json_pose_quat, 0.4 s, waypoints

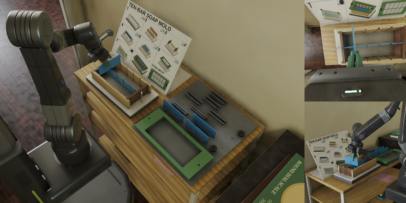R 391 188 858, 28 2 -96, 5 -100 0, 2. Base. Camera -101 -710 1824, 41 47 -78, 75 -66 0
{"arm": {"position": [0.391, 0.188, 0.858], "rotation": [0.005, -0.989, -0.026, -0.143], "gripper": 0.002}, "base": [0.000, 0.000, 0.000]}

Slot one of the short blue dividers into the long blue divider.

{"arm": {"position": [0.393, 0.188, 0.852], "gripper": 0.000}}
